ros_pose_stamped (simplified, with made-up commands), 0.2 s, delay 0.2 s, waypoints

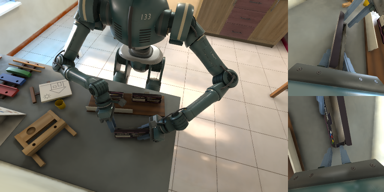R 489 15 41, 38 33 -86, 85 23 47, 25. L 474 144 16, 20 -72 -66, -96 -27 -1, 35. Base. Camera 716 186 680, -57 -10 -82, -24 97 6
right_pose: {position: {x: 0.4885, y: 0.0145, z: 0.0415}, orientation: {x: 0.564, y: 0.783, z: 0.256, w: 0.061}}
right_gripper: {position: 0.0250}
left_pose: {position: {x: 0.4740, y: 0.1439, z: 0.0155}, orientation: {x: 0.725, y: -0.553, z: 0.328, w: 0.246}}
left_gripper: {position: 0.0349}
base: {forward: 0.0000, left: 0.0000, turn_left: 0.000}

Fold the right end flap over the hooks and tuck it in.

right_pose: {position: {x: 0.4876, y: 0.0175, z: 0.0364}, orientation: {x: 0.567, y: 0.783, z: 0.245, w: 0.073}}
left_pose: {position: {x: 0.4742, y: 0.1435, z: 0.0155}, orientation: {x: 0.726, y: -0.555, z: 0.325, w: 0.244}}
left_gripper: {position: 0.0337}
base: {forward: -0.0004, left: 0.0002, turn_left: 0.000}
